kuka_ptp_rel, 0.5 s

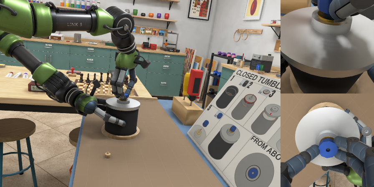R joints -20 13 82 16 -59 154, 570 -16 146, -1 0 -100, -74 -67 1, 20, tips 0 -19 144, 12 18 146, -12 18 146. L joints -28 1 56 130 -25 -35, 560 -16 67, 94 -9 -34, -10 -99 -1, 102, tips 0 60 145, 12 -60 147, -12 -59 147. Torso joints 812. Camera 385 -754 354, 30 92 -26, 95 -28 11

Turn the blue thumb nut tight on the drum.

R: PTP_REL {A1 4.31, A2 9.40, A3 -13.65, A4 21.22, A5 -30.14, A6 -58.61}
R: GRIP(26.2)
R: SET_thumb({thumb_x 0.0, thumb_y -6.1, thumb_z 1.2})
R: SET_index({index_x 0.0, index_y 4.7, index_z 1.2})
R: SET_middle({middle_x 0.0, middle_y 4.7, middle_z 1.2})
L: PTP_REL {A1 0.03, A2 0.05, A3 -0.07, A4 -0.04, A5 -0.03, A6 0.03}
L: GRIP(86.9)
